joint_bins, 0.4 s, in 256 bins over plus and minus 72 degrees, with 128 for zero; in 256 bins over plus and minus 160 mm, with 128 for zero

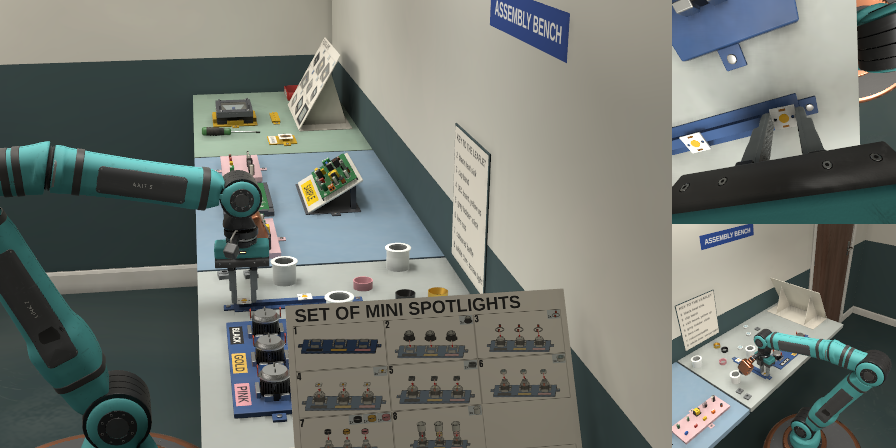R joints 0 -31 133 0 77 -83, 339 -2 26, 0 0 -100, -99 14 0, 29. Base. Camera 118 -1952 858, 20 92 -33, 98 -21 -1

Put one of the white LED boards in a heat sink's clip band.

138 128 118 128 138 154 48 128 128 128
